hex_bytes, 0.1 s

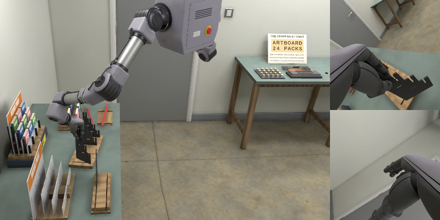R -22 567 2187, -26 80 53, -77 -51 39, 96, tips 15 -12 123, 26 105 124, 5 106 125, -16 106 122, -40 102 103. L -381 977 1384, 2 100 4, -49 5 -87, 0, tips 16 -39 124, 21 -52 126, 5 -53 125, -11 -47 122, -28 -49 109. Base. Camera 1189, 3 50 87, 100 -6 0

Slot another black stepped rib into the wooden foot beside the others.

80080080080080080000080080080080080080080080080080080080080080080075170285F8127EB6A8FF3800800800800800800800800800800800800800800800800800800
